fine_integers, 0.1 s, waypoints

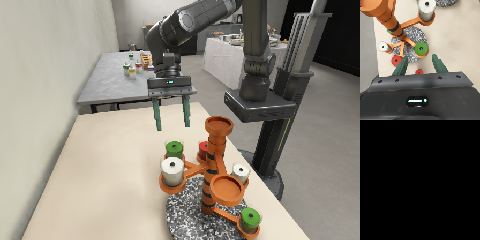R 570 442 247, -2 50 -86, 100 4 0, 64. Camera 628 842 502, -16 -84 -51, -98 18 0
56984,44152,24676,-18832,-19599,-5108,6432

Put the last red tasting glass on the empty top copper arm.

55986,39741,18939,-18811,-19633,-5103,6732
